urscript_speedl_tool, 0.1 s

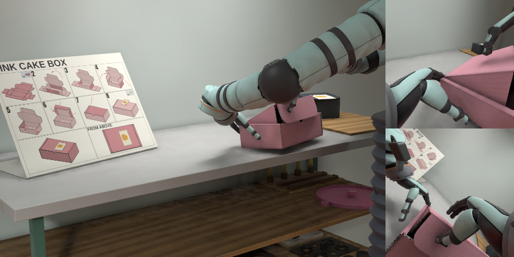R 237 256 1614, -30 93 19, -64 -35 69, 48, tips 10 7 104, 18 68 105, 3 67 105. L 153 338 1610, 69 68 23, 32 -1 -95, 80, tips 13 7 104, 16 -88 104, 3 -84 106. Base. Camera 385, 0 20 98, 100 2 0

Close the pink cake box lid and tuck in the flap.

speedl(in_tool([0.002, 0.030, 0.016, 0.00, 0.00, 0.00]), a=5) # right
rq_move(148) # right
set_thumb([0.000, 0.000, 0.000]) # right
set_index([0.000, 0.000, 0.000]) # right
set_middle([0.000, 0.000, 0.000]) # right
speedl(in_tool([0.000, 0.000, 0.000, 0.00, 0.00, 0.00]), a=5) # left
rq_move(48) # left
set_thumb([0.000, 0.000, 0.000]) # left
set_index([0.000, 0.000, 0.000]) # left
set_middle([0.000, 0.000, 0.000]) # left
set_base([0.000, 0.000, 0.00])
